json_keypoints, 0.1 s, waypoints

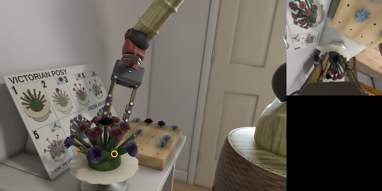R 516 38 151, 10 56 -82, -93 -24 -27, 40. Base. Camera 368 641 390, 11 -96 -25, -99 -14 7
{"arm": {"points": [504.8, -29.6, 249.8, 544.3, 45.0, 159.3, 488.3, 30.3, 142.8]}, "base": [0.0, 0.0, 0.000]}

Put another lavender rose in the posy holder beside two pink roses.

{"arm": {"points": [505.7, -30.0, 250.3, 545.3, 45.0, 160.0, 488.1, 29.9, 143.2]}, "base": [0.1, 0.2, 0.000]}
